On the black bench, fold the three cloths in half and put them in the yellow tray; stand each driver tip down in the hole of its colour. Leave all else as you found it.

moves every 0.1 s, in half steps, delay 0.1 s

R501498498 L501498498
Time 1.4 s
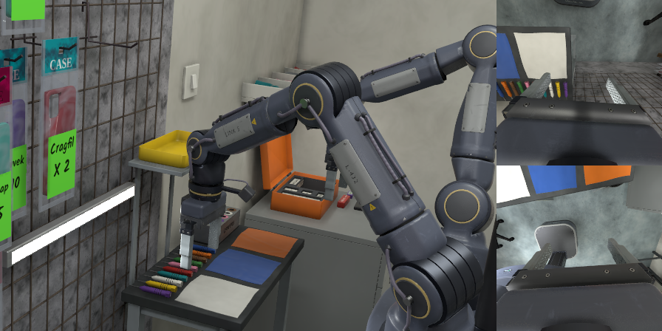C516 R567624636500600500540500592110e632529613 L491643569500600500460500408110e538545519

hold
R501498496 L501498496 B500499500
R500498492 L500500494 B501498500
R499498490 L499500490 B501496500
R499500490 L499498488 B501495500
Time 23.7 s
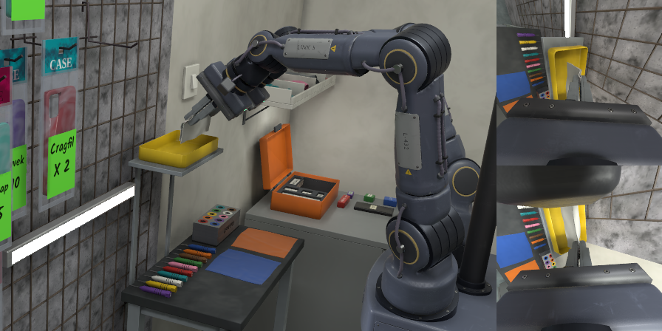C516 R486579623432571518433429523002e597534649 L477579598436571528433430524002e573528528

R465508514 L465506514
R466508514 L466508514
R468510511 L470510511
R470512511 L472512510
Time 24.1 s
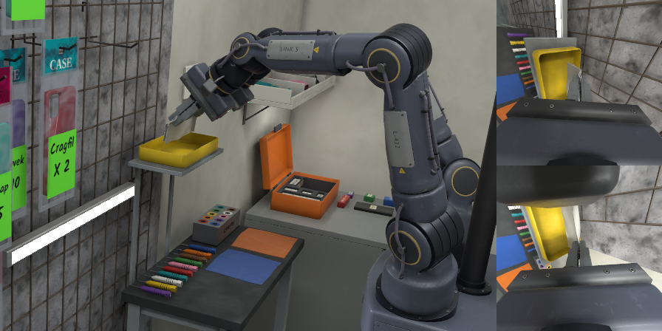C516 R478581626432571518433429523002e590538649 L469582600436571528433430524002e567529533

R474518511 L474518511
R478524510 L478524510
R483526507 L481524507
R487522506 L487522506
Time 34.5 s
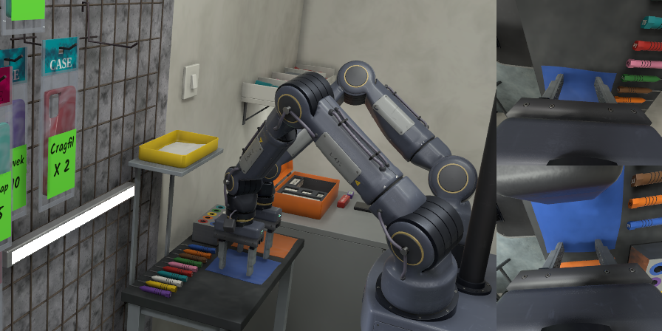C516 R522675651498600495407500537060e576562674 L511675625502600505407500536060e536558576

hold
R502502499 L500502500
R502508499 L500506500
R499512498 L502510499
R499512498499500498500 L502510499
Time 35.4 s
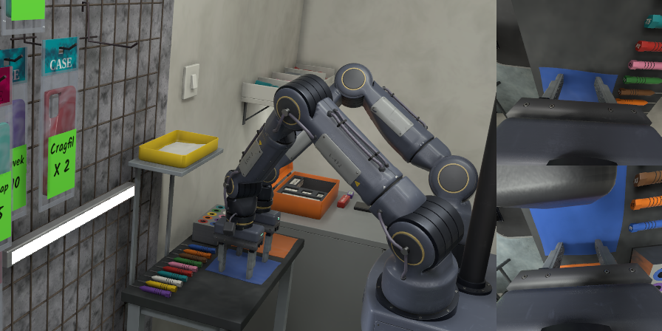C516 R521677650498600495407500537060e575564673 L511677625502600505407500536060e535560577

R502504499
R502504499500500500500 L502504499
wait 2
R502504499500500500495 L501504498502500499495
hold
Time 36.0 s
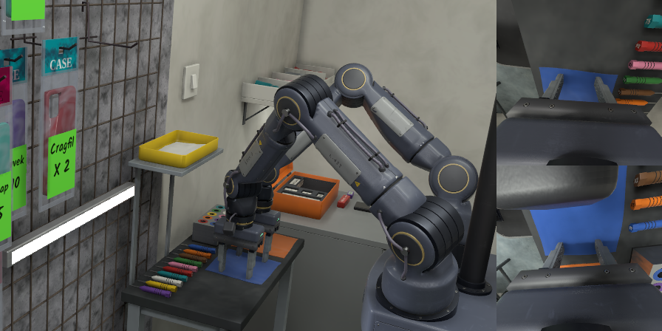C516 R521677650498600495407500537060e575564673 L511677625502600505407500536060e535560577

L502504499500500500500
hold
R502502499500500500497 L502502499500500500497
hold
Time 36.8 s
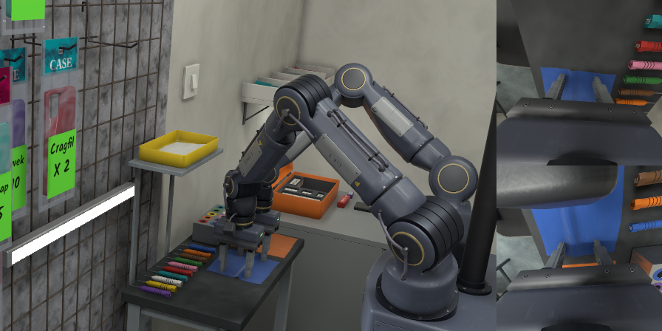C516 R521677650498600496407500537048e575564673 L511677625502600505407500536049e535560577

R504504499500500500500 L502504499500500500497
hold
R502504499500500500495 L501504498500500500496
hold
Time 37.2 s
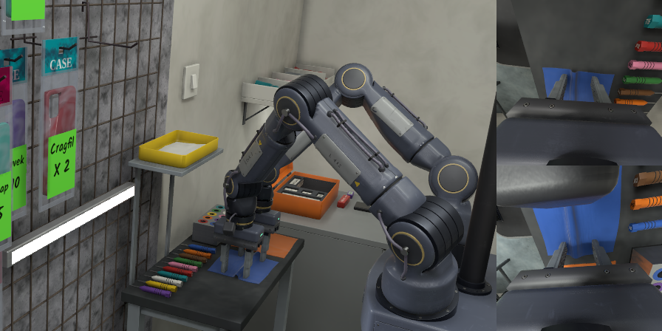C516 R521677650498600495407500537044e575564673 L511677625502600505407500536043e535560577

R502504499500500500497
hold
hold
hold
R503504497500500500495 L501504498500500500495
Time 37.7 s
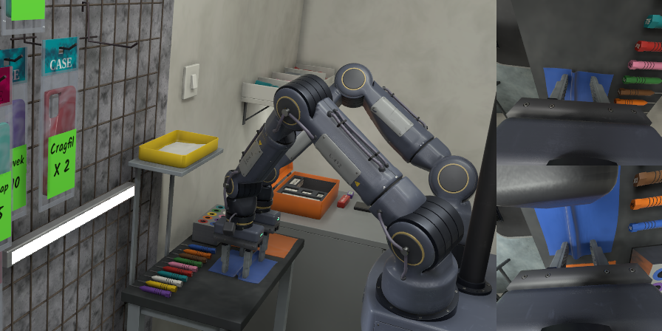C516 R521677650498600495407500537041e575564673 L511677625502600505407500536043e535560577

hold
R502504499500500500497
hold
hold
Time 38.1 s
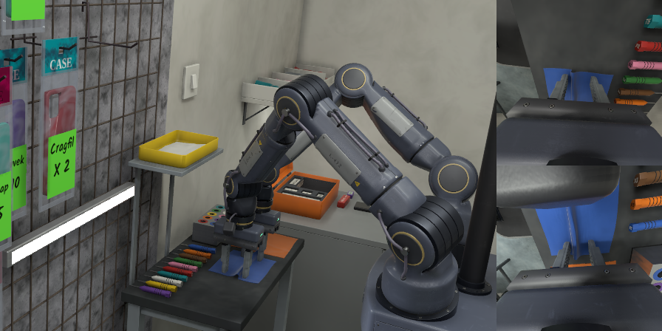C516 R521677650498600495407500537034e575564673 L511677625502600505407500536038e535560577

L501504498500500500497
hold
hold
R502504499500500500496 L501504498500500500495
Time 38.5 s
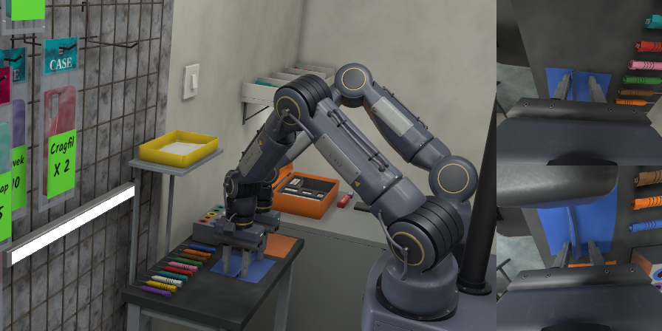C516 R521677650498600495407500537034e575564673 L511677625502600505407500536036e535560577

hold
L501504498500500500497
hold
hold
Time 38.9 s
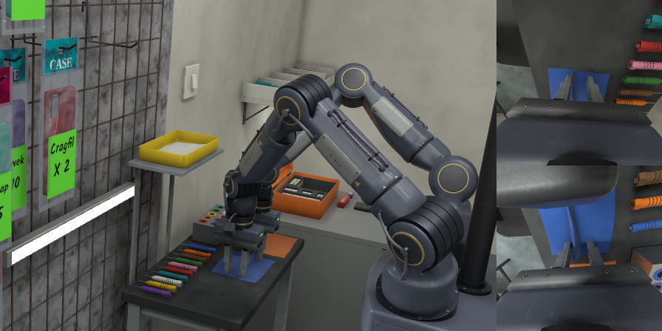C516 R521677650498600496407500537031e575564673 L511677625501600505407500536029e535560577

hold
R502506499500500500495 L501504498500500500496
hold
R504504499500500500497 L502504499500500500497
hold
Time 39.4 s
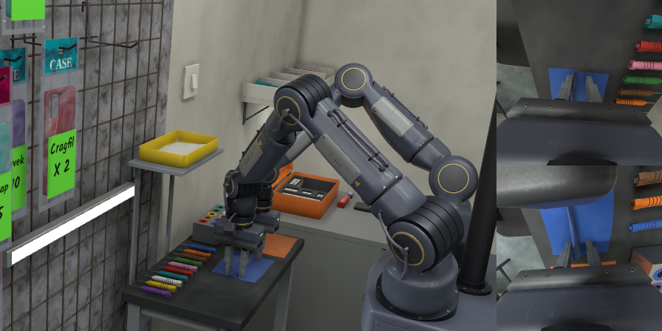C516 R521677650498600496407500537024e575564673 L511677625501600505407500536022e535560577

hold
hold
R501504498500500500495 L501504498500500500496
hold
R502504499498500501497 L501504498500500500497
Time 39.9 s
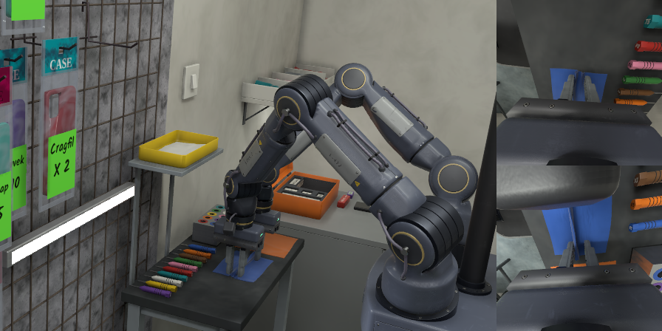C516 R521677650498600496407500537019e575564673 L511677625501600505407500536019e535560577

hold
R502504499500500500496 L501504498500500500496
hold
R502504499500500500497 L501504498499500498497
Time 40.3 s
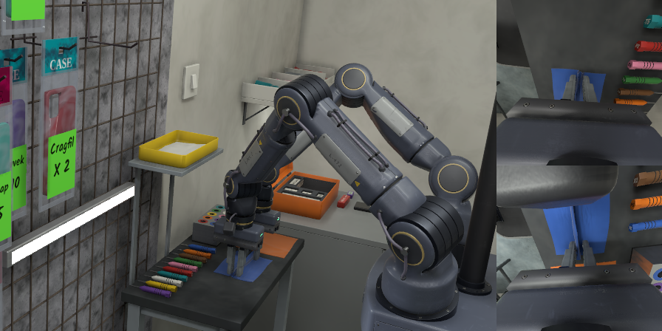C516 R521677650498600495407500537013e575564673 L511677625501600505407499536013e535559577

hold
R502506499500500500497 L503504497500500500497
hold
R504504499500500500497 L503504497500500500497
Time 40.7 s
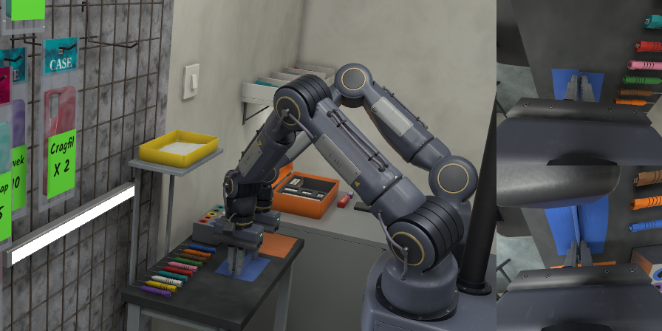C516 R521677650498600495407500537005e575564673 L511677625501600505407500536007e535560577

hold
hold
hold
hold
R504504499500500500504
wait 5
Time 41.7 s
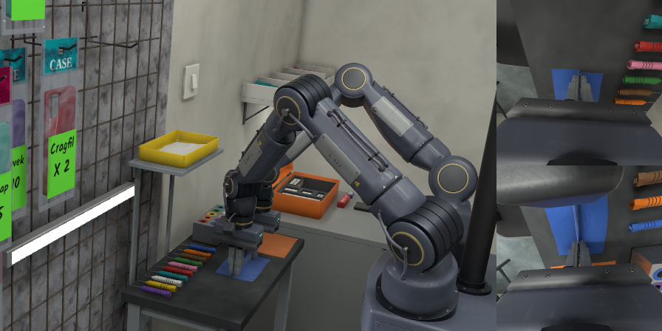C516 R521677650498600495407500537002e575563673 L511677625501600505407499536003e535559577

hold
R504494499501500502500 L505496496500502500500
R506482498501500504500 L507482496501502504500
R506464498504498507500 L508464498502500508500
R505452496505498509500 L506452498505500509500
R503444497505500511500 L505444496505500511500
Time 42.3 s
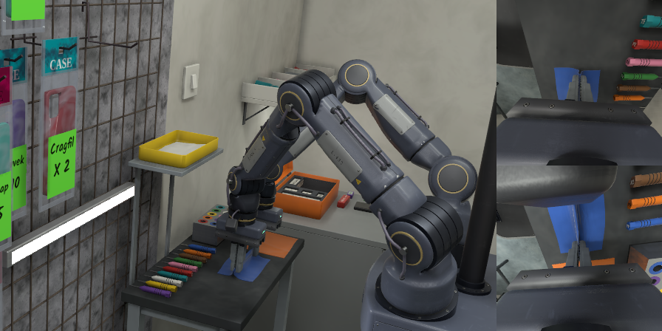C516 R522675650496600496407498537002e578560673 L512675625499600506407497537003e538556575

R501442498506500513500 L503442497504500513500
R501440496507500517500 L503440495504500515500
R500442492507500517500 L500442492507500517500
R498442484507498517500 L498444486507500519500
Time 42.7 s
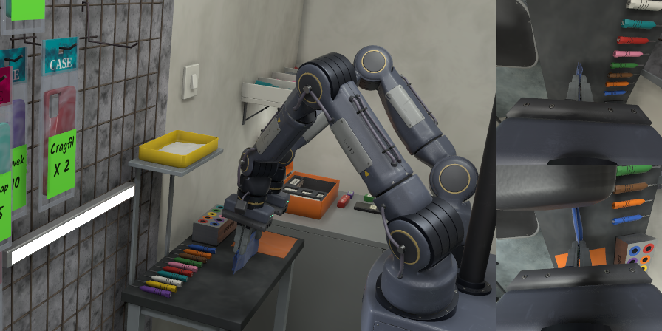C516 R522661650485599500408485536002e585550670 L513661624489599510408486536003e546546571

R494444479507498519500 L494444479507500519500
R490444474507500519500 L492444473507500519500
R489446468507500519500 L491444467507498519500
R488446466507498519500 L488444464507498519500
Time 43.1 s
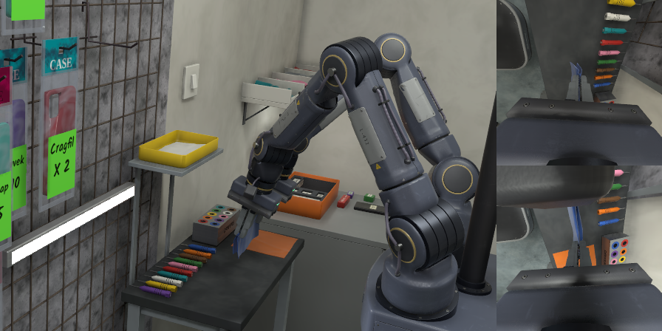C516 R521649646471596505410471534002e593541664 L511649620475596515411471535003e555537564

R487444462507498519500 L485444463507500519500
R486444465507500519500 L486446465507500517500
R486444466507500519500 L486446465507498517500
R487446468506498515500 L487446468505498517500
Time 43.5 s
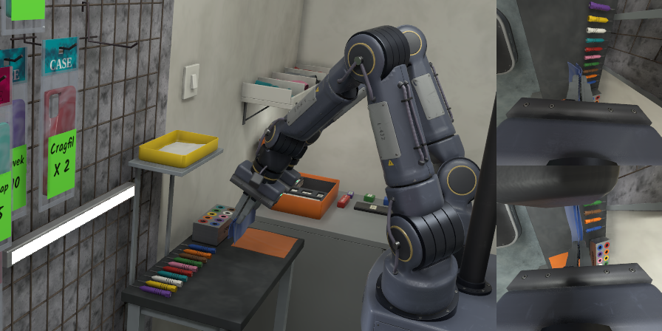C516 R518636638458590510415457531002e599535657 L508637612462590520415458532003e564530554

R487444470506498515500 L487444470504498515500
R488444472506500513500 L488444472504498513500
R488446472503500512500 L488444472506500513500
R486444471503498512500 L486442471505500511500
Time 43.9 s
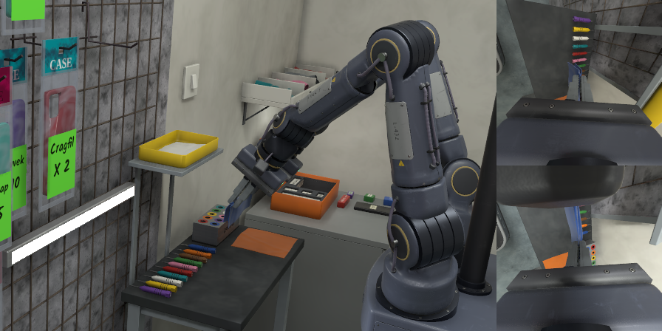C516 R515626632449585513420448529002e604532653 L506626607453585523420448530003e571527543

R486442471506498513500 L486442471503498512500
R486442471506500513500 L486444473503498512500
R486442473503500512500 L488444472504498513500
R487444475503498512500 L487444475504500513500
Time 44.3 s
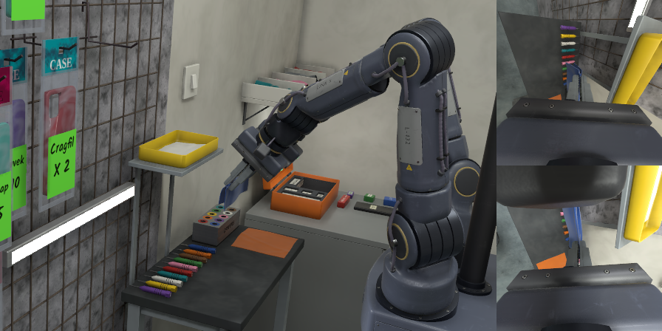C516 R512614626442580515425440526002e607530650 L502614600446580525424441528003e577526532

R487444477505498511500 L488442479505500511500
R488442480505500511500 L488440480505498509500
R487442483503500510500 L489442482503498510500
R484442488502500506500 L484444488
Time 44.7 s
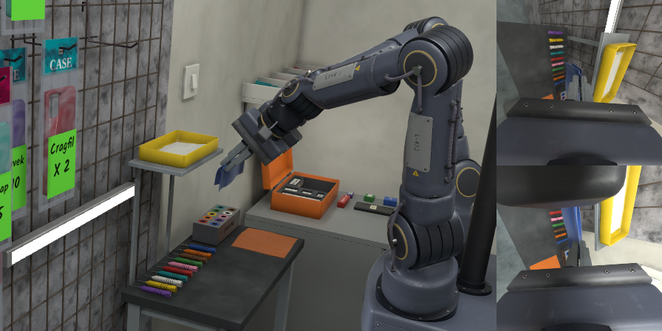C516 R509602620435574517429433524002e609529648 L499601595439574527430433525003e581527522

R479444491501500504500 L479442491501500504500
R476444494 L476442494
R474444497 L473446499501500502500
R474456503501500502500 L473458506
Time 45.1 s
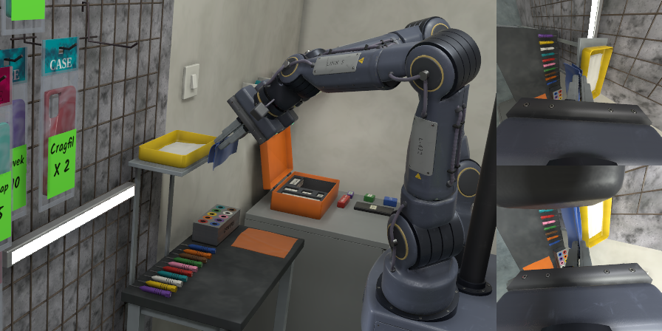C516 R503588618433572518432430523002e608529647 L494587592436572528432431524003e582528518

R472470510 L474470510
R472478512 L474476511
R472480512 L472478512501500502500
R472484512 L472484512
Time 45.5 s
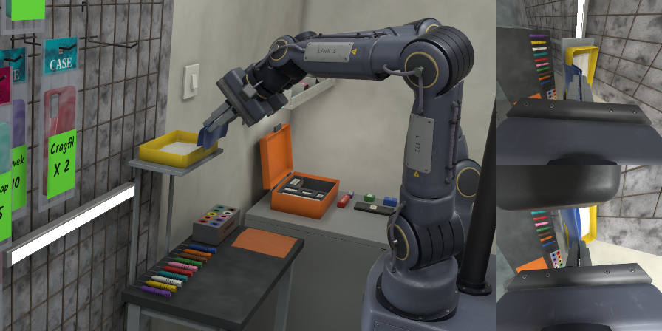C516 R497580619432571518432430523002e605530646 L488580594436572528432430524003e580527522

R472488510 L472488512
R472492510 L472492510
R472496512 L470496513
R470500513 L470500513
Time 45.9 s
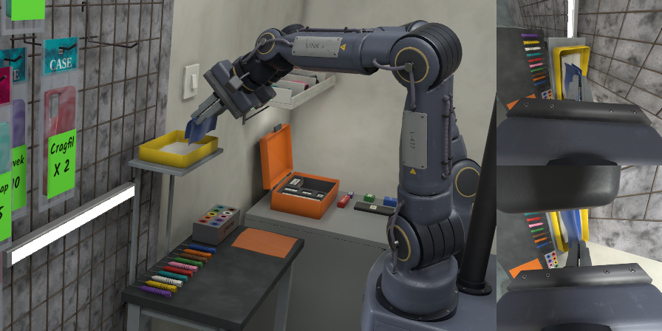C516 R490578621432571518432430523002e600532646 L481578596436571528433430524003e577527528

R468502513 L470502513
R468504513 L468504511e483500534
R468506513 L468506513e483502534
R470508511 L471508514
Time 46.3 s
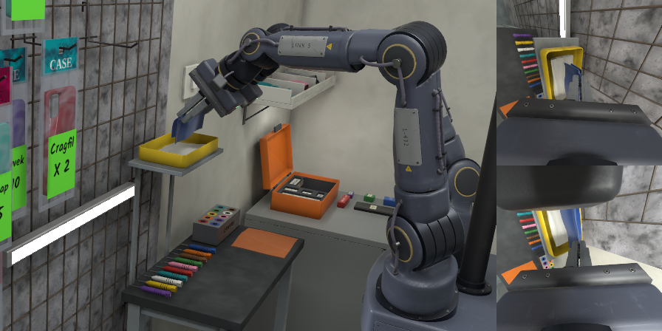C516 R482579624432571518433430523002e594535645 L473579599436571528433430524003e573527534

R472508510 L472508512
R474510510 L474510510
R478514510 L477514508
R480518510 L479518508
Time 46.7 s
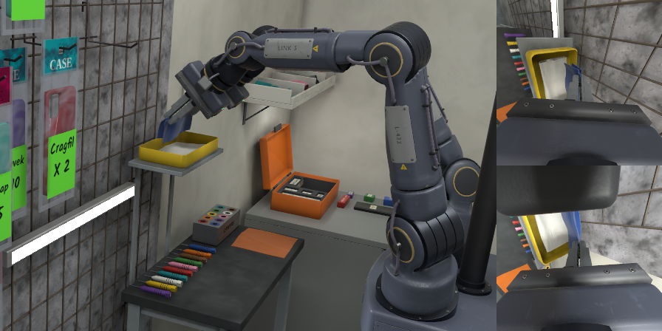C516 R476580626432571518433430523002e588538645 L467580601436571528433430524003e568528540

R481522507 L481522507
R485524506 L485524506
R489520505 L489522505
R493516504 L493516504
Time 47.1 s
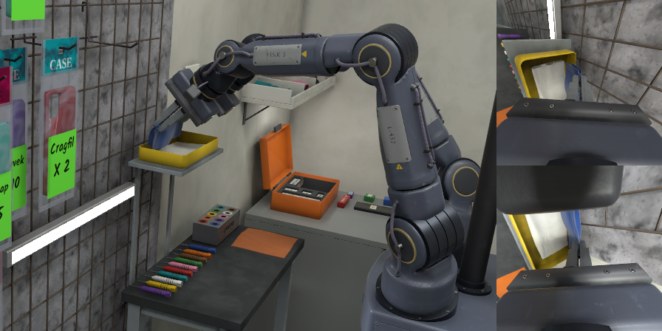C516 R471586628432571518433430523002e585541644 L462586603436571528433430524003e564529544

R495512504 L497510503
hold
hold
hold
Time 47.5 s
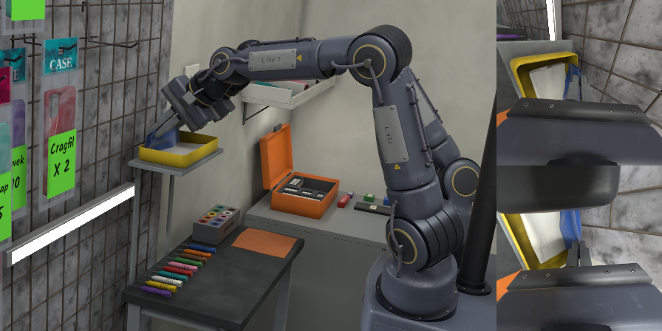C516 R469589628432571518433430523002e583542644 L460589603436571528433430524003e563530545

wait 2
R504498501
hold
L502498501
hold
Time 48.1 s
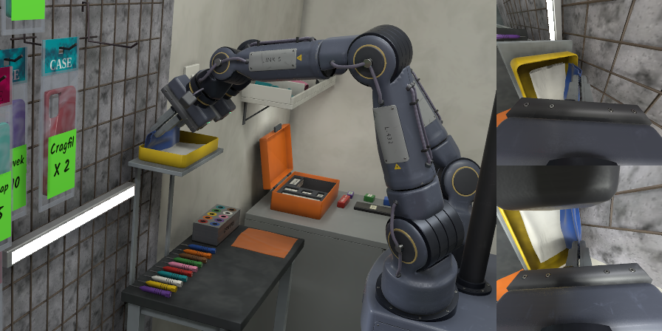C516 R469589629432571518433430523002e583542644 L460589603436571528433430524003e563530545

hold
hold
hold
R506500500 L506498498
R510500499 L510498497
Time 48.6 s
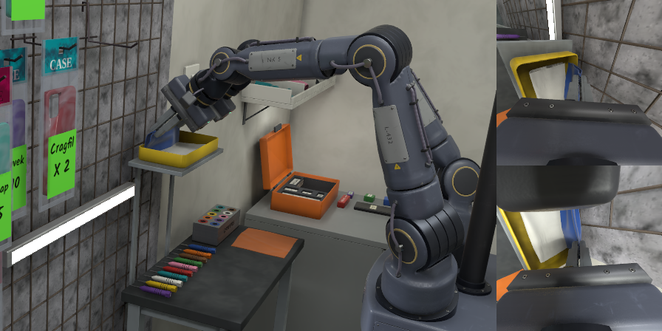C516 R469589629432571518433430523002e583542644 L460589603436571528433430524003e563530545

R513500496 L513498496
R515500496 L515500496
R516502498501500502500 L517502495502500501500
R516504498 L519504495
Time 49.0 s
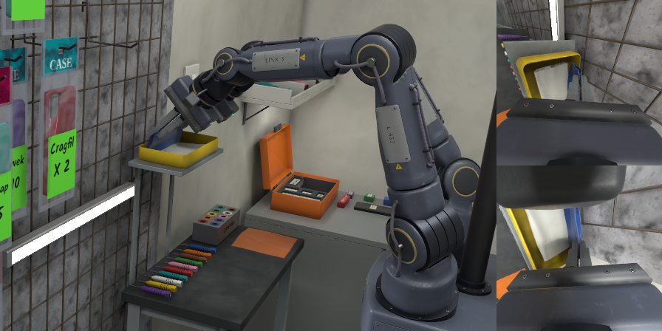C516 R472589628432571518433430523002e585541645 L462589603436571528433430524003e564529544

R517506495 L519506493
R517508493 L517508493
R515510496 L515508496
R515510496 L515512496
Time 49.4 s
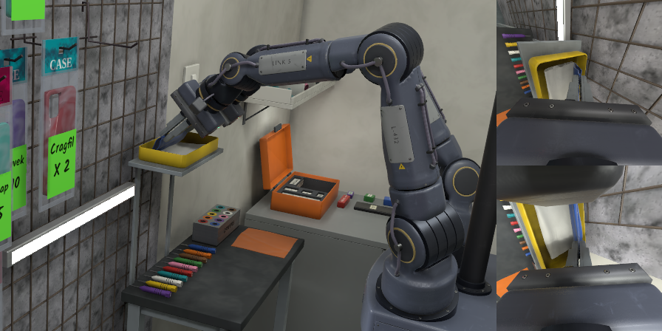C516 R475591627432571518433429523002e588539645 L466591601435571529433429523003e567528542

R515512496 L515512496
R515514496 L513512496
R513514496 L513512496
R513512496 L513514496
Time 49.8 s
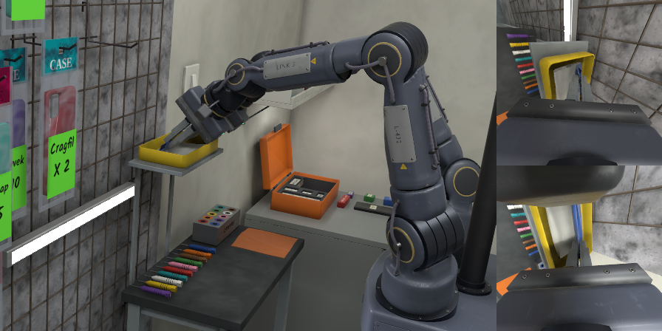C516 R478594626432571518433429523002e589538645 L468594600435571529433429523003e568528541

R512510497 L512512497
R510510497 L510510497
R508508498 L508506498
R506504500 L506504498
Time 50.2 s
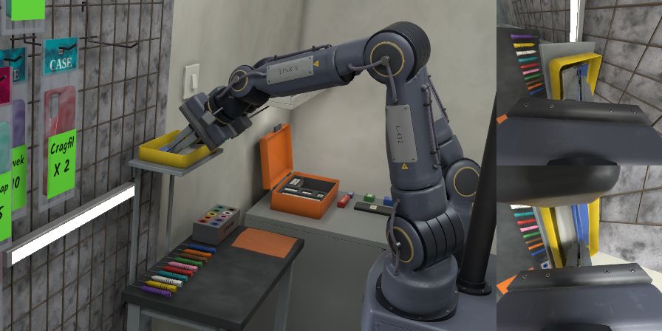C516 R480597625432571518433429523002e590537644 L471597600435571529433429523003e569528540

R504500501
hold
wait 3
L504498501
hold
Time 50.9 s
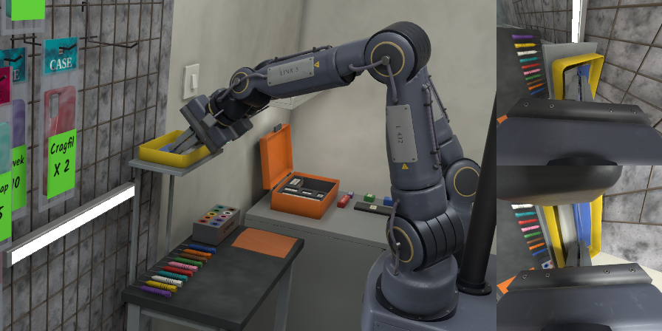C516 R480597625432571518433429523002e590537644 L471597600435571529433429523003e569528540

hold
hold
R500496500500500500516 L501494502500498500515
R498492501 L497492503
R499494502
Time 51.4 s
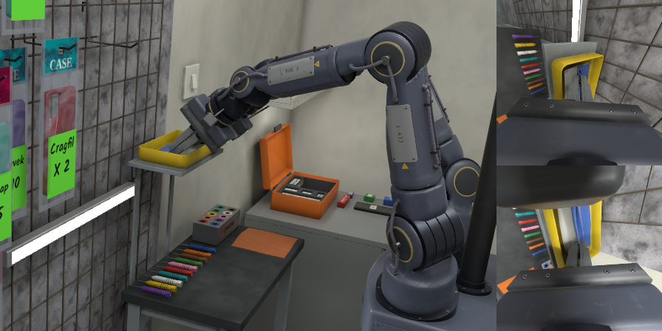C516 R480597625432571518433429523002e590537644 L471597600435571528433429523003e569528541

hold
hold
L504496499
R506494498 L506494498
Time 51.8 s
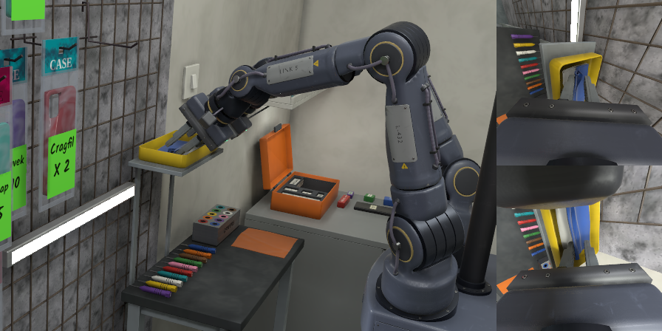C516 R479597626432571518433429523018e590537645 L470597600435571528433429523018e569528541

R510490497 L510490497
R513486496 L513488496
R515486496 L515486496
R517484493 L517484495
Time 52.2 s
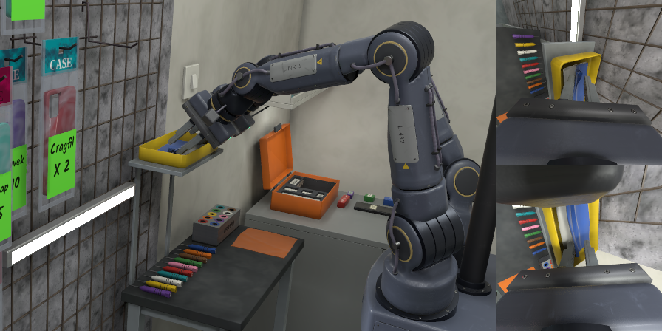C516 R481595625432571518433429523018e591536645 L472595599435571528433429523018e570527539

R517482493 L517482495
R517482495 L517482495
R517484495 L517482495
R519482495 L519480495
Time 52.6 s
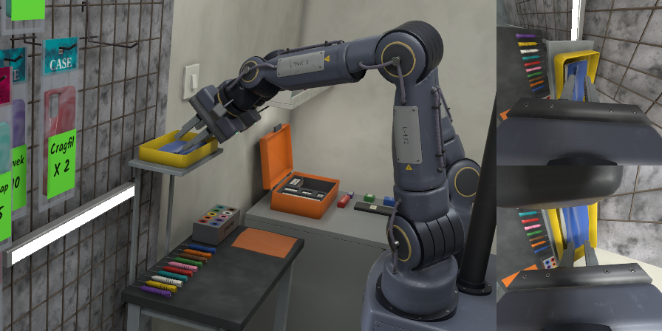C516 R484591624432571518433429523018e594535645 L475591598435571528433429523018e573527536

R521478494 L521480492
R523476493 L521478494
R523476492 L523478493
R521480494 L521478494
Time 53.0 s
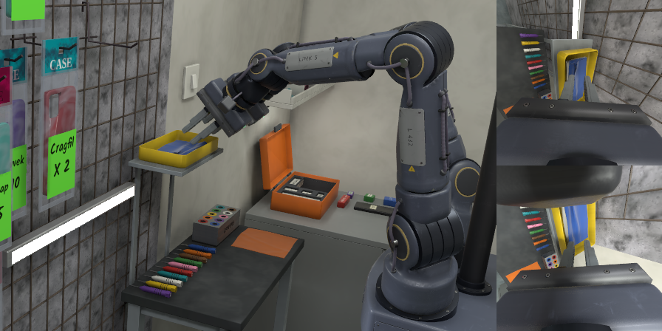C516 R488587622432571518433429523018e598533645 L479587597435571528433429523018e576526532

R517484495 L519482495
R513486496 L513486496
R510490497 L510490497
R506494500
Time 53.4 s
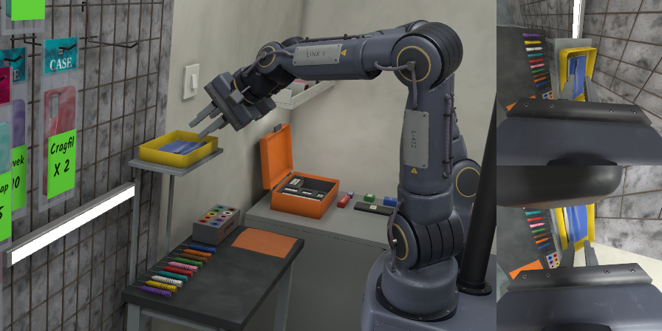C516 R492584621432571518433429523018e601532646 L483584596435571528433429523018e578526528

hold
hold
hold
L500498500498500499500
L496498501496500495503
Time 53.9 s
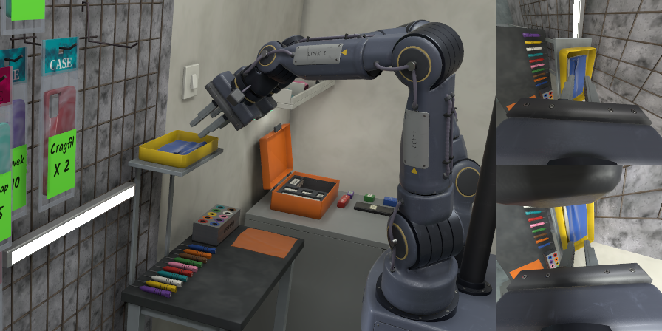C516 R492583621432571518433429523018e601531646 L483583596435571528433430523018e578526528

L491500505495500489500
L489504505492500486505
L487504506491498482500
L485504506491498482503
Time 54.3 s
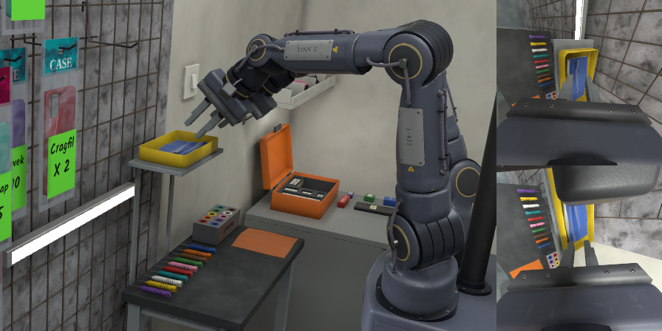C516 R492583621432571518433429523018e601531646 L480584596442578524427437526023e575526532

L486506508491498482500e472506549
L487506506490498480500e470508550
L490506507490500480500
L489506505491500482504
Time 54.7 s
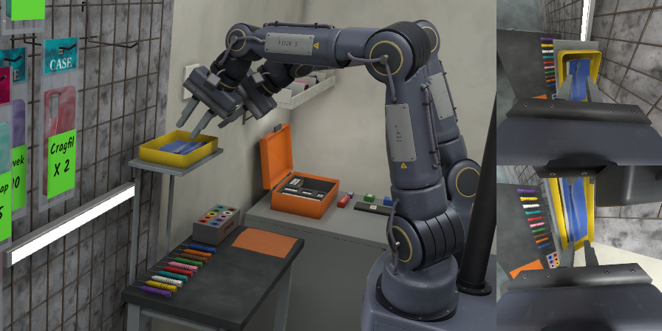C516 R492583621432571518433429523018e601531646 L477585598454587517418451529026e569528542

L489506505491498482500
L489508505491498482500
L489514505494500485500
L489518505494500487500
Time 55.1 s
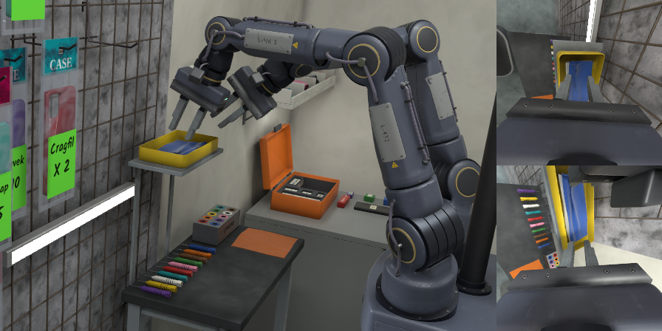C516 R492583621432571518433429523018e601531646 L474588599467594511412465531030e561531551

L491520505494500485500
L493524506496500485500
L495524504497500488500
L496524501498500492500
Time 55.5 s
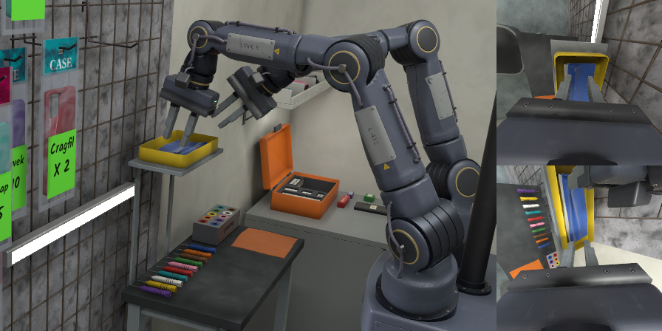C516 R492583621432571518433429523018e602531646 L471592600477597508409475532030e554536557

R504498499 L500520500
L502516499
L502512501
L502508501
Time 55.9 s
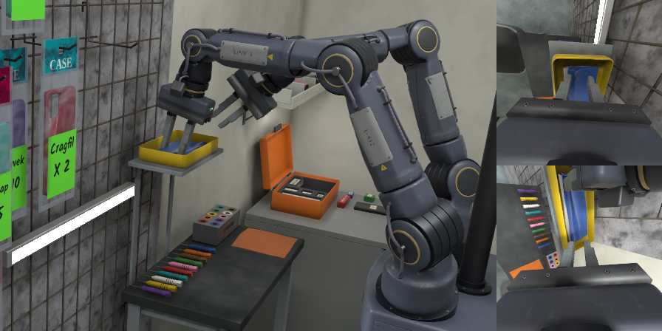C516 R492583621432571518433429523018e602531646 L471597600480598507408479533030e551537558

L502504499
hold
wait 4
L504500501
L506502500
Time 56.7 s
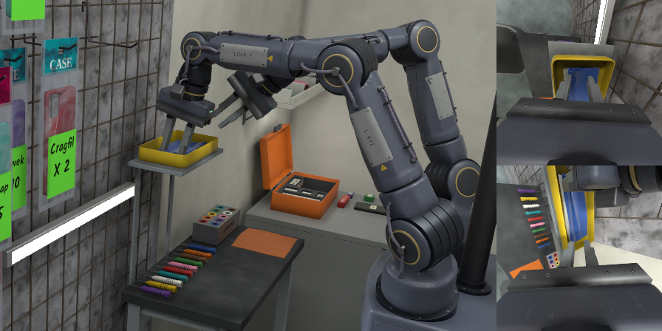C516 R492583621432571518433429523018e602531646 L471598600480598507408479533030e551538558

L506502498
L507500496
L510500497
L510498497
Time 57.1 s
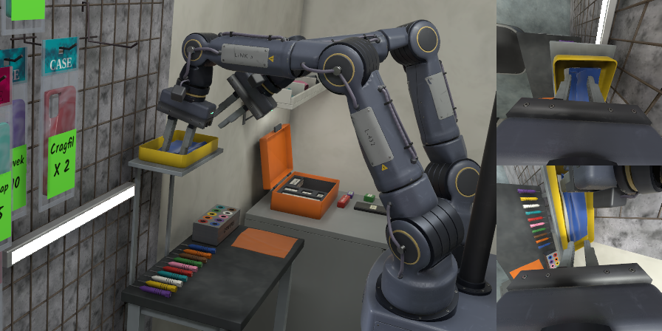C516 R492583621432571518433429523018e602531646 L471599600480598507408479533030e552537557

L510498497
hold
L504498499
hold
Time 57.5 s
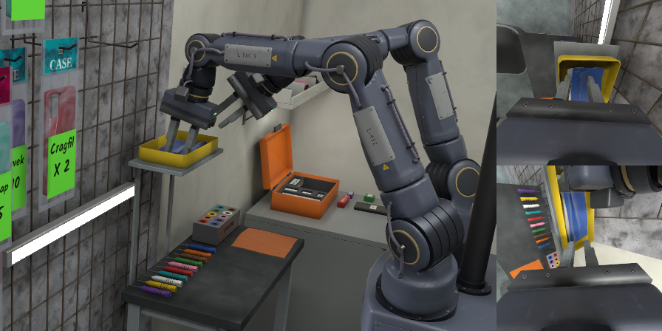C516 R492583621432571518433429523018e602531646 L473599599480598507408479533030e553536557

hold
L502496499
L502492501
L501492502
L497492503
